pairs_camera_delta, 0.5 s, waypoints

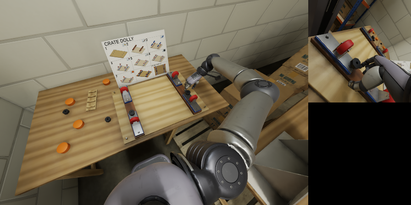R 230 -88 677, 0 54 84, -92 33 -21, 28, tips 12 13 104, 12 70 105, 5 37 62, -9 34 55. Base. Head -23 57. Camera 593, 0 -54 -84

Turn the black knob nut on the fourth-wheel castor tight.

position x=+25 y=+19 z=-11 rotation rx=+0.0 ry=+0.0 rz=-0.1 grip=-4 thumb thumb_x=+0 thumb_y=+0 thumb_z=+0 index index_x=+2 index_y=-9 index_z=+0 middle middle_x=+0 middle_y=+0 middle_z=+0 ring ring_x=+0 ring_y=+0 ring_z=+0 | base forward=+0 left=+0 turn_left=+0.0
